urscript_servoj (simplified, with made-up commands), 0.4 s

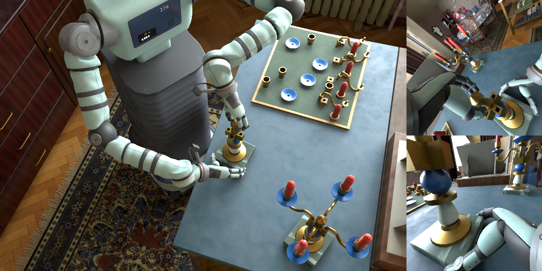R joints 39 26 -39 71 104 -50 13, 504 -14 14, -35 68 -64, 89 45 -1, 81, tips 21 -23 96, 19 98 99, 6 97 102. L joints 92 40 -79 112 87 -106 132, 482 25 215, -1 -1 -100, -100 -8 1, 33, tips 13 -17 104, 20 -62 105, 5 -62 105. Torso joints 256. Base. Camera 986 -367 1258, -44 24 -87, 57 82 -6
right: servoj([0.6794, 0.4472, -0.6893, 1.2359, 1.8203, -0.8728, 0.2201])
right: rq_move(0)
right: set_thumb([0.021, -0.023, 0.096])
right: set_index([0.019, 0.098, 0.099])
right: set_middle([0.006, 0.097, 0.102])
left: servoj([1.6107, 0.7017, -1.3715, 1.9529, 1.5177, -1.8416, 2.2998])
left: rq_move(151)
left: set_thumb([0.013, -0.017, 0.104])
left: set_index([0.020, -0.062, 0.105])
left: set_middle([0.005, -0.062, 0.105])
set_torso([0.256])
set_base([0.000, 0.000, 0.0000])

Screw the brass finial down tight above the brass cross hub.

right: servoj([0.6735, 0.4419, -0.6866, 1.2324, 1.8180, -0.8665, 0.2051])
right: set_thumb([0.010, -0.015, 0.100])
right: set_index([0.018, 0.073, 0.105])
right: set_middle([0.007, 0.080, 0.105])
left: servoj([1.8368, 0.5306, -1.5788, 1.7460, 1.9485, -2.0880, 2.9995])
left: rq_move(152)
set_base([0.000, 0.000, 0.0004])
